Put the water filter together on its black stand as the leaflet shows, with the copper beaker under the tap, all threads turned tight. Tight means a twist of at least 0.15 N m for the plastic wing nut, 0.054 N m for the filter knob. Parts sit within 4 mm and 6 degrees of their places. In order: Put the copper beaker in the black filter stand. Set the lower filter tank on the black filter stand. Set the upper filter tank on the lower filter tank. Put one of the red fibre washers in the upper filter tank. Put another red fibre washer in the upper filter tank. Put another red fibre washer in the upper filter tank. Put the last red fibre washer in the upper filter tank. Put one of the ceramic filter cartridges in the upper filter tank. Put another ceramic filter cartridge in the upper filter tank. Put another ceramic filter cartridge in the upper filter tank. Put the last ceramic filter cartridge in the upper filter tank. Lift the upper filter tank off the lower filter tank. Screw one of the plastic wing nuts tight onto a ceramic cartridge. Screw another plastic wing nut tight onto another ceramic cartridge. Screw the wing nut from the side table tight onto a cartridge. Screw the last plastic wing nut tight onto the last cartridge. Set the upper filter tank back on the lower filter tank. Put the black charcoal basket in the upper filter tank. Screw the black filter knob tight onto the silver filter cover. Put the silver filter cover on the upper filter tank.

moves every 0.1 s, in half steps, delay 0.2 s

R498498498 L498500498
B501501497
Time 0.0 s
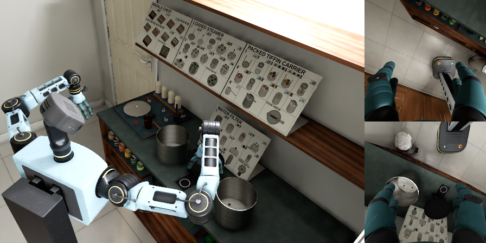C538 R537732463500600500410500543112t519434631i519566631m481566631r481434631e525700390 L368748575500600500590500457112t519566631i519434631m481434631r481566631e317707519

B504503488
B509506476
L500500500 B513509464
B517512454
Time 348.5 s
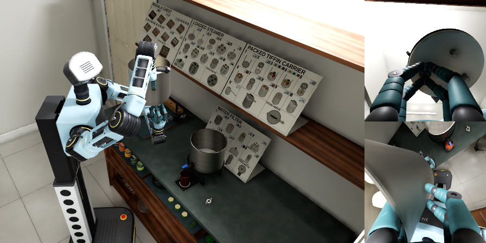C538 R472676532499596529508529405000t519493630i519506630m481507630r481494630e454670458 L480712548500400500438500579000t519507630i519493630m481492630r481506631e447748615

L498496500
L498494500
hold
hold
L496496498
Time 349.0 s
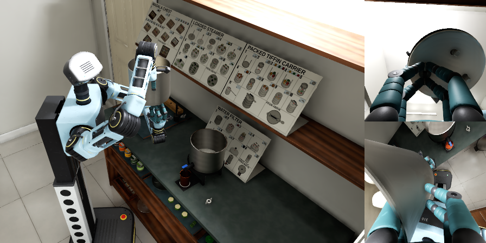C538 R472676532499596529508529405000t519493630i519506630m481507630r481494630e454670458 L480711548500400500438499579000t519507630i519493630m481492630r481506631e447748615

hold
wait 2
L496492500e506492498
L496488500
L496482500
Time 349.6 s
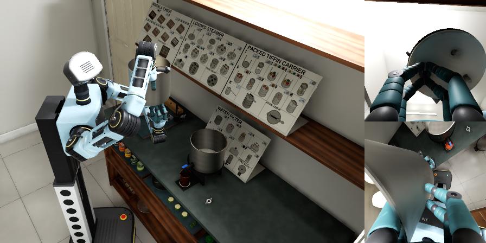C538 R472676532499596529508529405000t519493630i519506630m481507630r481494630e454670458 L480711548500400500438499579000t519507630i519493630m481492630r481506631e447747615

L496484498500492500500
L496486500500456500500
L496492500500418500500
L496496500500408498500e492516498
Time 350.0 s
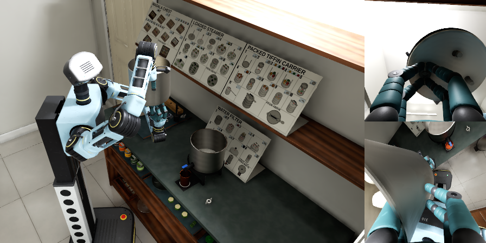C538 R472676532499596529508529405000t519493630i519506630m481507630r481494630e454669458 L480709548500400500438500578000t519507630i519493630m481492630r481506631e448746615

L494500498500424498500
L496500498500442500500i500522486m500523486r500479488
L496500498500450500500
L496500498500452500500
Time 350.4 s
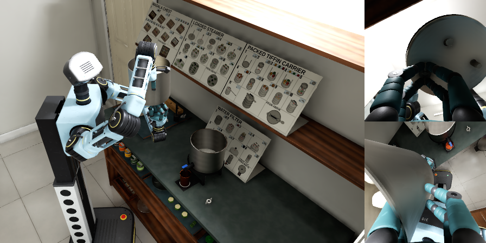C538 R472676532499596529508529405000t519493630i519506630m481507630r481494630e454670458 L480708548500400500410500543000t519507630i519493630m481492630r481506631e446748615

L496500500500452500500
L496502500500454500500
L496500500500454498500e498506496
L496502498500454498500
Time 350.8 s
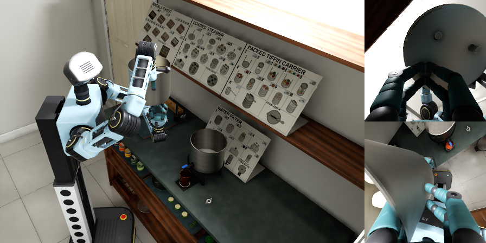C538 R472676532499596529508529405000t519493630i519506630m481507630r481494630e454670458 L480709548500400500401500515000t519507630i519493630m481492630r481506631e445751615

L496502498500452500500
L496502498500452500500
R494490498510500502500 L496502500500452500500
R494490498512500502500 L496502500500454500500
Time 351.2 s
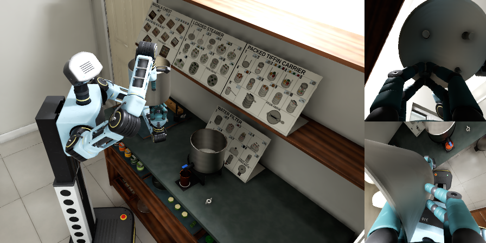C538 R472676532499596529508529405000t519493630i519506630m481507630r481494630e454670458 L480709548500400500401500488000t519507630i519493630m481492630r481506631e444752614

L496502500500454500500
L496504498500454500500e496506496
L496504498500452500500
L496502498500452500500
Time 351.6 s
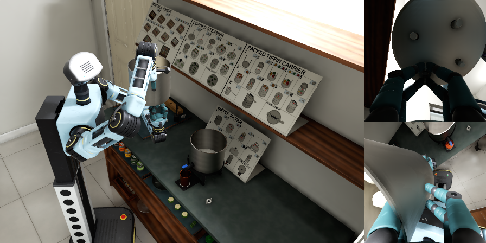C538 R472676532499595530507530405000t519493630i519506630m481507630r481494630e454670458 L480709548500400500408500461000t519508630i519493630m481492630r481506631e443754614

L496502498500456500500
L496500500500468500500
L496500500
hold
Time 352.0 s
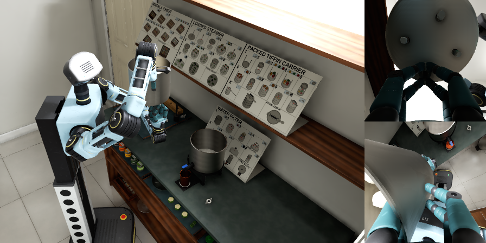C538 R472676532499595530507530405000t519493630i519506630m481507630r481494630e454670457 L480710548500400500422500437000t519507630i519493630m481492630r481506631e442756613

hold
hold
L496494498
L496488498
L496482498
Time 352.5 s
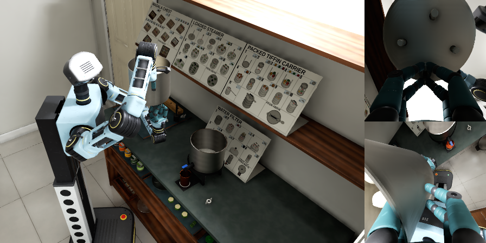C538 R472676532499595530507530405000t519493630i519506630m481507630r481494630e454670457 L480710548500400500427500431000t519507630i519493630m481492630r481506631e441756613

L496482500
L496488500504500498500
Rt500523487i499461468m499459460r499540463 L496492500504500496500
L496496498500500500500
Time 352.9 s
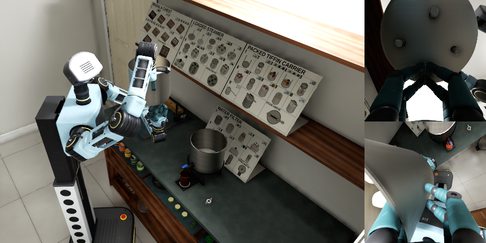C538 R472676532499595530507530405000t519493630i519506630m481506630r481494630e454670457 L480708548500400500427500431000t519507630i519493630m481492630r481506631e442756613

L496496498496500506500
L496496498498500508500
L494496498504500504500
L496498500502500496500
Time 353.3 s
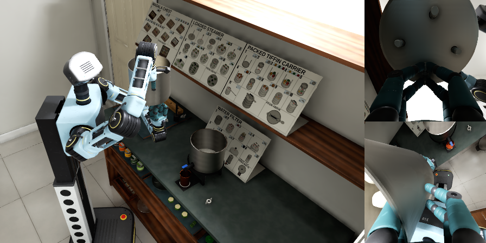C538 R472676532499595530507530405000t519493630i519506630m481507630r481494630e454670457 L480708548500400500427500431000t519507630i519493630m481492630r481506631e442756614

L496498498496500492500
L498498498496500494500
L496496498500494500500
L496496498502456502500
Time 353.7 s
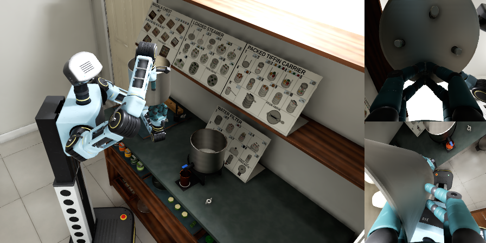C538 R472676532499595530507530405000t519493630i519506630m481507630r481494630e454670457 L480708548500400500427500431000t519507630i519493630m481492630r481506631e441756614

L494496500502418502500i500521487m500522487e488514498
L496498500500408500500
L496500500500424500500
L498500500500442500500
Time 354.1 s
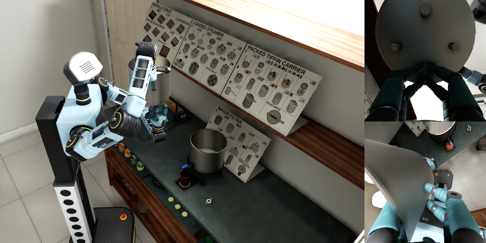C538 R472676532499595530507530405000t519493630i519506630m481507630r481494630e454670457 L480708548500400500442500418000t519507630i519493630m481492630r481506631e441757613

L496502498502450500500
L496500498502452500500
L496502498500454500500
L496500500500454500500e496506494
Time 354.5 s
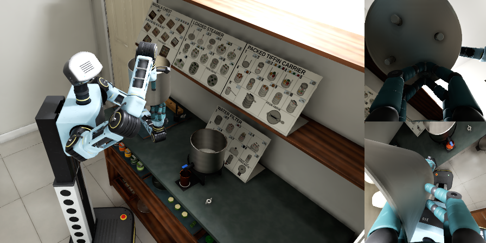C538 R472676532499595530507530405000t519493630i519506630m481506630r481494630e454670457 L480708548500400500479500402000t519507630i519493630m481492630r481506631e439760612

L496500500500454500500
L496500500500452500500
L496500500500452500500
L496502498500452500500
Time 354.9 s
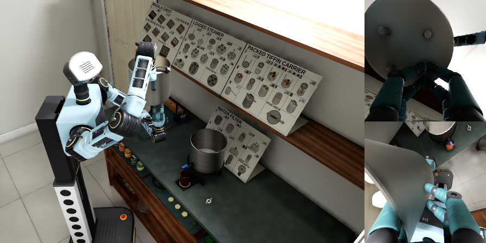C538 R472676532499595530507530405000t519493630i519506630m481507630r481494630e454670457 L480709548500400500507500400000t519507630i519493630m481492630r481506631e437761611

L496502498500452500500
L496502500500452500500
L496502500500454500500
L496502500500454500500
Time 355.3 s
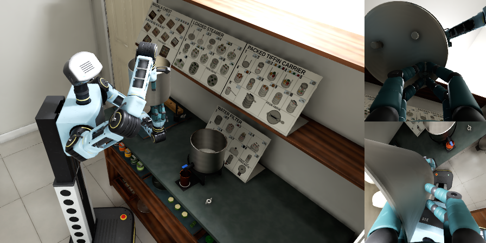C538 R472676532499595530507530405000t519493630i519506630m481507630r481494630e455670457 L480709548500400500535500406000t519507630i519493630m481492630r481506631e435764610

L496504498500454500500e496508494
L496504500500452500500
L496504500500452500500
L496504500500452500500
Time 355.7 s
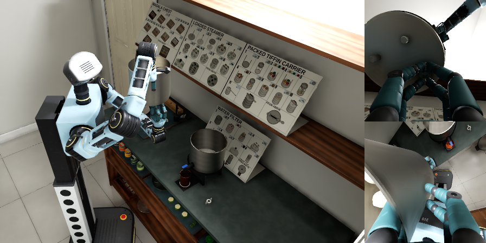C538 R472676532499595530507530405000t519493630i519506630m481507630r481494630e455670457 L480709548500400500559500419000t519507630i519493630m481492630r481506631e434766609

Rt500526481i500460465m500461466r500539466 L496504498500456500500
L498504498502468500500
hold
hold
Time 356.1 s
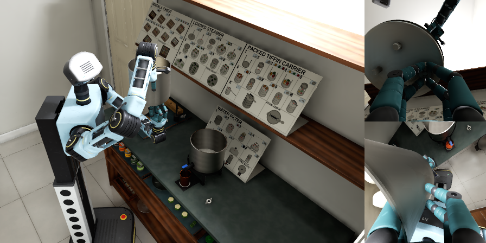C538 R472677532498596529507530405000t519493630i519506630m481507630r481494630e455670458 L480710548500400500579500439000t519507630i519493630m481492630r481506631e432767608

hold
hold
L496504500
L496506500500494500500t499488495i500521488r500478487
L496506500500460500500
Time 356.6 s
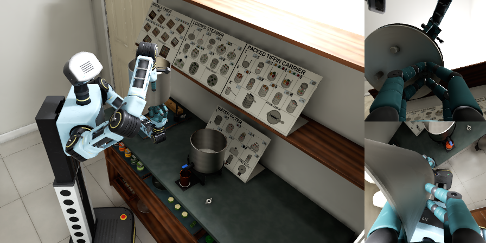C538 R472677532498596529507530405000t519493630i519506631m481507630r481494630e455670458 L480710548500400500583500445000t519507630i519493630m481492630r481506631e432768607

L496504500500420500500
L496504500500390498500e477522475
L496504500500378500500
L496504500500376500500
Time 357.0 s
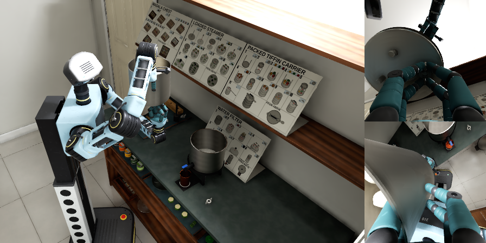C538 R472677532498596529507530405000t519493630i519506631m481507630r481494630e455670458 L480710548500400500592500461000t518507630i519493630m481492630r481506631e430769606

L498504500500374500500
L498504500500374500500e471522463
L498504500500374500500
L496504500500374500500
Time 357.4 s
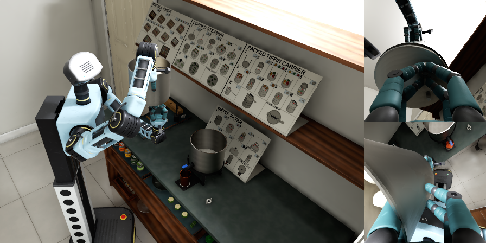C538 R472677532498596529507530405000t519493630i519506631m481507630r481494630e455670458 L480710548500400500595500531000t518507630i519493630m481492630r481506631e425774600

L496504500500374500500
L496502500500374500500e467518451
L496502500500374500500
L496504500500374502500
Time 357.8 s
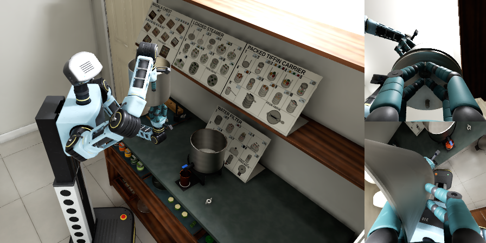C538 R472677532498596529507529405000t519493630i519506631m481507630r481494630e455670458 L480710548499400500549500587000t518507630i519493630m481492630r481506631e420777593

L498504500500380502500e471508449
L498504500500414500500
L498504500500454500500
hold
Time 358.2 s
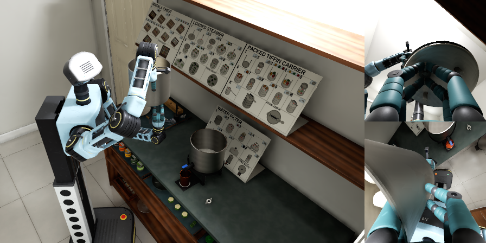C538 R472677532498596529507529405000t519493630i519506631m481507630r481494630e455670458 L480710548500400500479500598000t518507630i519493630m481492630r481506631e414780585

L496504500
hold
hold
L496496500
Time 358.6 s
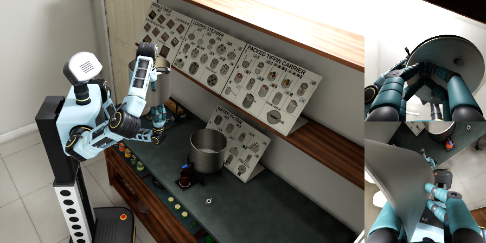C538 R472677532498596529507529405000t519493630i519506631m481507630r481494630e455670458 L480710548500400500459500591000t518507630i519493630m481492630r481506631e413780582

L498490500500508500500
L498490500500550500500
L496492500500596500500
L496496500500632500500e538488559
L496498500500644500500
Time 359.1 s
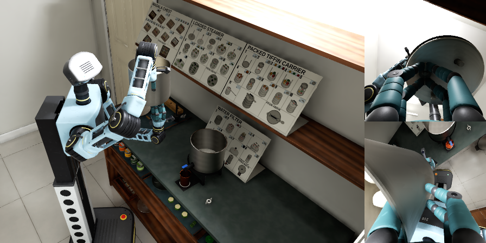C538 R472676532498595530507530405000t519493629i519506631m481507630r481494630e455670458 L480709548500400500466500594000t518507630i519493630m481492630r481506631e414780583

L496498500500648500500t501488494i499521488m499522487r499478487
L496498500500648498500
L496498500500650498500e544472555
L496498500502650500500
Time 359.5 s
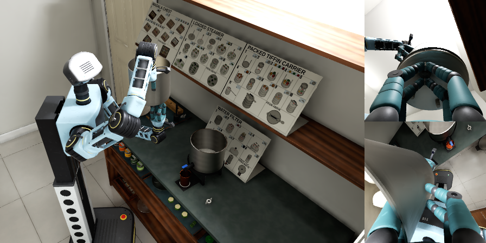C538 R472676532498595530507530405000t519493629i519506631m481507630r481494630e454670457 L480709548501400500543500590000t519507630i519493630m481492630r481506631e419778593

L496498498502648500500
L496498500502648500500e541466541
L496498500500648500500
L496498500500650500500
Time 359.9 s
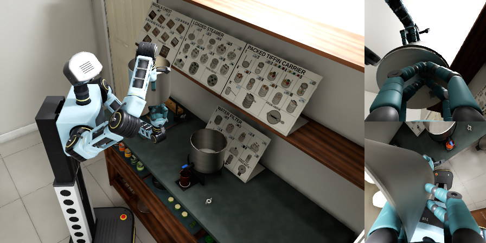C538 R472676532498595530507530405000t519493629i519506631m481507630r481494630e454670457 L480709548500400500597500525000t519507630i519493630m481492630r481506631e426773602

L496498500500648500500e539462529
L496496498500648500500
L496496498500648500500
L496498498500650500500
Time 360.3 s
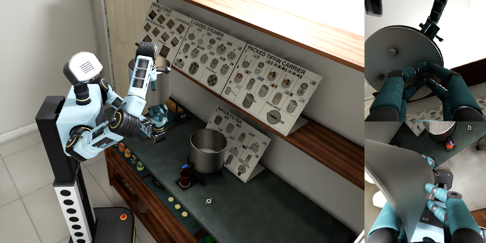C538 R472676532499595530507530405000t519493629i519506631m481507630r481494630e454670457 L480709548500400500581501442000t519507630i519493630m481492630r481506631e432768608

L496498500500650500500e534462515
L496498500500650500500
L496498500500648500500
L496498498500648500500e528466509
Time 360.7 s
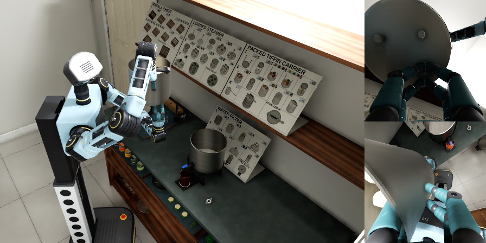C538 R472676532499595530507530405000t519493629i519506631m481507630r481494630e454670457 L480709548500400499508501400000t519507630i519493630m481492630r481506631e437762612

L496498498498650500500
L496496498500650500500
L496496498500650502500e524466505
L496496498500648500500
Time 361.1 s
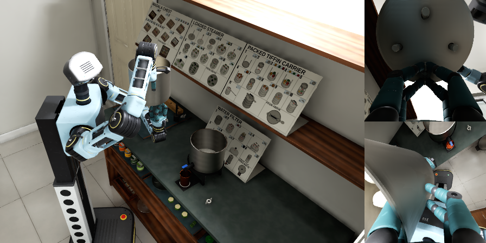C538 R472676532499595530507530405000t519493629i519506631m481507630r481494630e454670457 L480709548500400499429501430000t519507630i519493630m481492630r481506631e442756614

L496498498500648502500
L496498500500650500500e522468501
L496498500500650500500
L496498500500642500500
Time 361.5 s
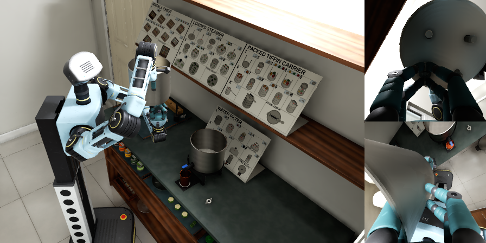C538 R472676532499595530507530405000t519493629i519506631m481507630r481494630e454670457 L480709548500400500400500510000t519507630i519493630m481492630r481506631e445750615

L496498500500600500500
L496498498500554500500
hold
hold
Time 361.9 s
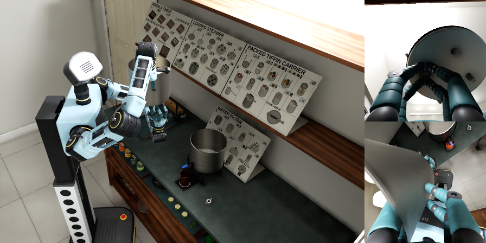C538 R472676532499595530507530405000t519493629i519506631m481507630r481494630e454670457 L480709548500400500438500579000t519507630i519493630m481492630r481506631e448746615

hold
L496504500
L496510500500492500500
L496510500500456500500e498508496
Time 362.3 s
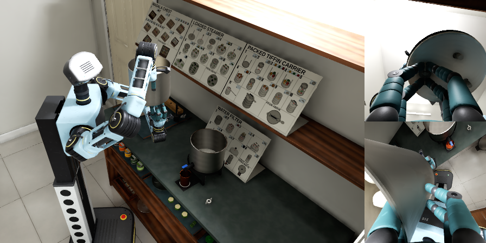C538 R472676532499595530507530405000t519493629i519506631m481507630r481494630e454670457 L480709548500400500445500583000t519507630i519493630m481492630r481506631e448746615

L496508498500412500500e492514498
L496504498500378500500e488522498
L496504498500364500500
L496502500500360500500
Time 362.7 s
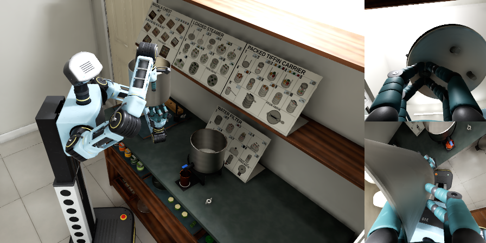C538 R472677532498595530507530405000t519493629i519506631m481507630r481494630e455670457 L480710548500400500423500564000t519507630i519493630m481492630r481506631e448747615

L496504500500360500500e482528495
L498504500502360500500
L498504500502360500500
L498504500500360500500
